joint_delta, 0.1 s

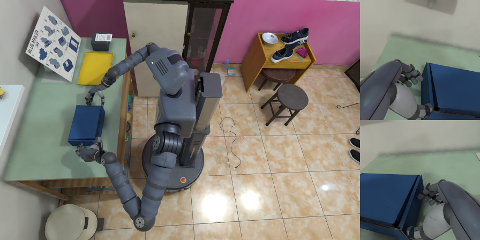R joints 33 58 -48 120 49 -41 75, 507 -124 64, 4 70 -71, 100 -5 0, 62, tips 15 8 125, 21 86 126, 4 85 125, -13 86 122, -28 88 109. L joints 27 63 -45 133 26 -47 107, 489 144 95, 25 -73 -64, -95 -32 0, 51, tips 15 -14 125, 21 -80 126, 4 -80 125, -12 -81 121, -27 -82 109. Torso joints 604. Base. Camera 88 562 1184, -8 -47 -88, -100 1 8

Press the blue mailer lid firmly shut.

R501498500501497496503501t501500500i500500500r500500500l500500500 L500500500500500501500501t500500500i501500500m500500500r500500500l500500500
